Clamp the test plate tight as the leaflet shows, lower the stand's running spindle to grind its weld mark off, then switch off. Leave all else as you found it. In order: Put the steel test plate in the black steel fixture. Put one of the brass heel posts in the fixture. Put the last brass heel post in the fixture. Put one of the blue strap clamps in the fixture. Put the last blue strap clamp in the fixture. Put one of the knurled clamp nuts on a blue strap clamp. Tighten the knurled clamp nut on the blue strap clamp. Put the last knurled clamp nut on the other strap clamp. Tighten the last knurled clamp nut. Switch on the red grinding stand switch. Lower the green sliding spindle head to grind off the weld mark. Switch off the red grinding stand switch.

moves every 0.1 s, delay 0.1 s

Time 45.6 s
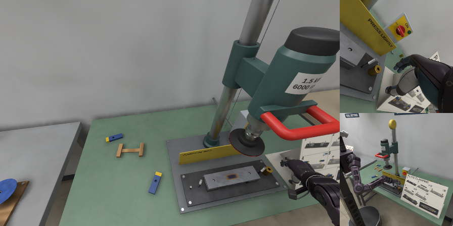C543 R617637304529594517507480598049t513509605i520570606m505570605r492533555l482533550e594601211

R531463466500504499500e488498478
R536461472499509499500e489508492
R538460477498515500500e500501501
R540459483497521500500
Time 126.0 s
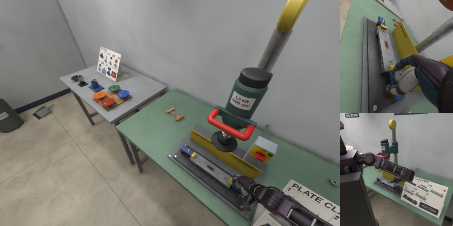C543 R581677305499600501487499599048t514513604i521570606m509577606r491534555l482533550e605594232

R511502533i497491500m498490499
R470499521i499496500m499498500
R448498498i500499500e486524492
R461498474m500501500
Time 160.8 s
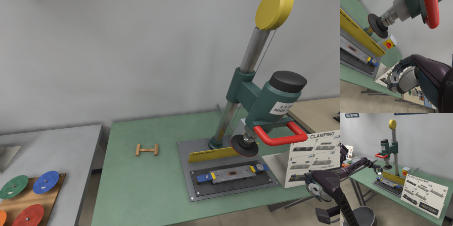C543 R610617285533594504514491599029t512518605i520558605m506560605r492536547l482535543e597583195

B502514492
Rt502516496m499491497 B501508495
hold
hold
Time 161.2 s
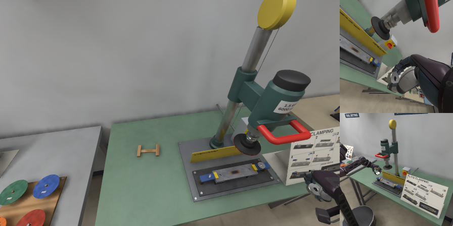C543 R610617285533594503514491599029t513518605i520559605m505560605r492536547l482535543e596583194

hold
hold
hold
hold
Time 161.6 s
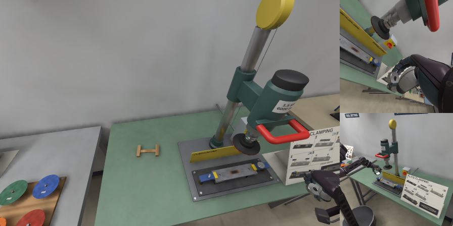C543 R609617285533594504514491599029t513518605i520559605m505560605r492536547l482535543e594583194

hold
hold
R494506506e498513506
R486513513499499500500e497525514
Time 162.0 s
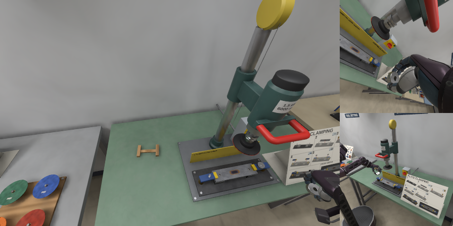C543 R609617286533594503514491599029t513518605i520559605m505560605r492536547l482535543e595583194

R476523523496497502500e504526528
R469531530492493504500e515514540
R463535532488490505500e521505547
R459535529487488506500e521500550
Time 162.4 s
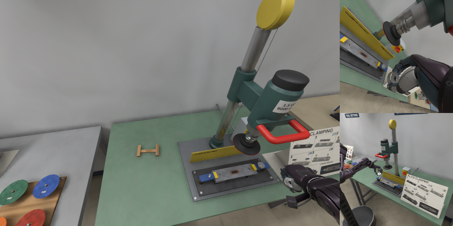C543 R599628295530595498508500600029t514518605i520559605m505560605r492536547l482535543e597592205

R453530520488487505500e521490548
R448527512490487504500e518488545
R448526511494486502500t499516496e506502540
R450528515499486501500e491523533
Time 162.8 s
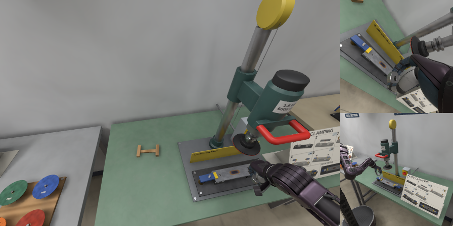C543 R580641302526596487489516598029t514518605i520559605m505560605r492536547l482535543e605589225

R452530522503486500500e480537525
R454532527506486500500e473542519
R457534529509486500500
R461535527510487501500
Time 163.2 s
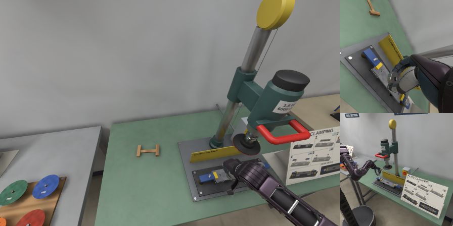C543 R561654312529596497470512595029t512518605i520559605m505560605r492536547l482535543e598603238

R469533522508491501500
R478529516506495501500
R486523509
R492516504
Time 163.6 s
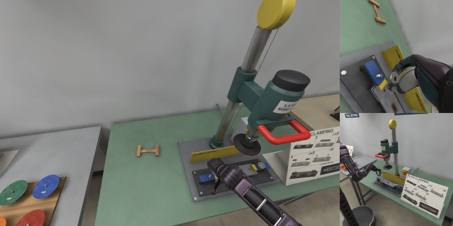C543 R551667321529595510460503591029t512518605i520559605m505560605r492536547l482535543e587615241

R496509501
R498504501
R499501500500499500500t502516497m500492498
R499500500
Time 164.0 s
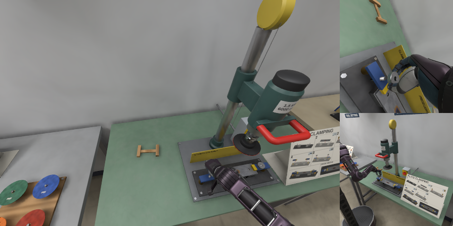C543 R549671322528595510459502591029t512518605i520559605m505560605r492536547l482535543e584617242

hold
hold
hold
hold
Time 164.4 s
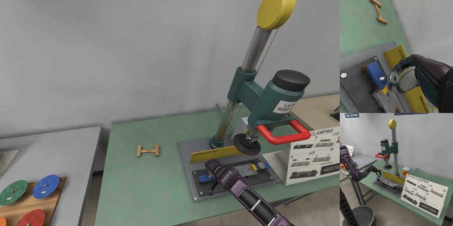C543 R549671322528595510459502591029t513518605i520559605m505560605r492536547l482535543e584617242

hold
R499499499
hold
hold
